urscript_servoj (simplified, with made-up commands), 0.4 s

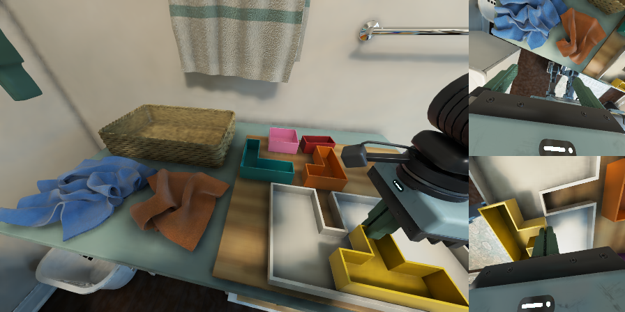R joints 150 59 -90 133 -69 96 -4, 385 -236 64, 0 1 -100, 98 -19 0, 2. L joints 20 138 54 98 140 -104 45, 414 264 287, 0 0 -100, 0 -100 0, 110. Torso joints 219. Base. Camera 257 0 328, 78 0 -63, 0 -100 0
right: servoj([2.6121, 1.0366, -1.5621, 2.3231, -1.1993, 1.6754, -0.0715])
right: rq_move(250)
left: servoj([0.3564, 2.4007, 0.9459, 1.7182, 2.4451, -1.8086, 0.7927])
left: rq_move(0)
set_torso([0.219])
set_base([0.000, 0.000, 0.0000])

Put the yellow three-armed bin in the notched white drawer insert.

right: servoj([2.5825, 1.0399, -1.5740, 2.3410, -1.2335, 1.6537, -0.0632])
right: rq_move(255)
